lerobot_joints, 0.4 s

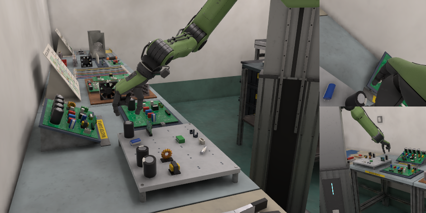R joints 1 37 90 -74 54, 442 -488 89, -11 -13 -99, 61 -79 4, 32, tips 15 15 124, 15 79 125, 6 43 74, -10 40 66. Torso joints 853. Base. Camera 1205 -19 414, -86 -40 -33, -41 91 -2
{"j1.pos": 0.7, "j2.pos": 36.8, "j3.pos": 90.4, "j4.pos": -74.5, "j5.pos": 54.3, "grip.pos": 33, "thumb_x.pos": 14.8, "thumb_y.pos": 14.7, "thumb_z.pos": 124.1, "index_x.pos": 14.9, "index_y.pos": 79.1, "index_z.pos": 125.2, "middle_x.pos": 6.1, "middle_y.pos": 43.3, "middle_z.pos": 73.9, "ring_x.pos": -9.8, "ring_y.pos": 39.9, "ring_z.pos": 65.7, "t1.pos": 853.5, "forward.pos": 0.0, "left.pos": 0.0, "turn_left.pos": 0.0}

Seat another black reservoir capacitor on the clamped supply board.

{"j1.pos": 1.4, "j2.pos": 36.3, "j3.pos": 90.2, "j4.pos": -75.1, "j5.pos": 53.7, "grip.pos": 33, "thumb_x.pos": 14.9, "thumb_y.pos": 14.5, "thumb_z.pos": 124.1, "index_x.pos": 15.0, "index_y.pos": 79.2, "index_z.pos": 125.2, "middle_x.pos": 5.9, "middle_y.pos": 43.5, "middle_z.pos": 73.9, "ring_x.pos": -9.8, "ring_y.pos": 39.9, "ring_z.pos": 65.8, "t1.pos": 853.5, "forward.pos": 0.0, "left.pos": 0.0, "turn_left.pos": 0.0}
